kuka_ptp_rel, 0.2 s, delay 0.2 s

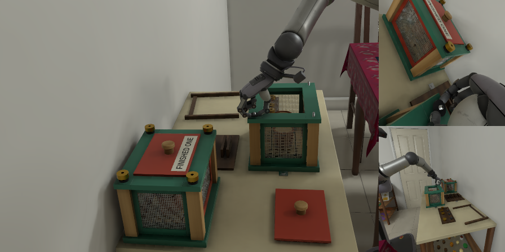R joints 119 13 47 82 -92 -42 68, 614 3 156, 0 0 -100, 100 9 0, 9, tips 15 24 91, 15 53 92, 6 37 56, -9 35 50. Torso joints 737. Base. Camera 826 1042 661, -3 -90 -44, -99 8 -9

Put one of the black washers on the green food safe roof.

PTP_REL {A1 -0.02, A2 -0.03, A3 -0.01, A4 -0.07, A5 0.05, A6 0.01, A7 -0.05}
GRIP(9.3)
SET_thumb({thumb_x 0.6, thumb_y -3.0, thumb_z 1.3})
SET_index({index_x -0.2, index_y 4.2, index_z 1.2})
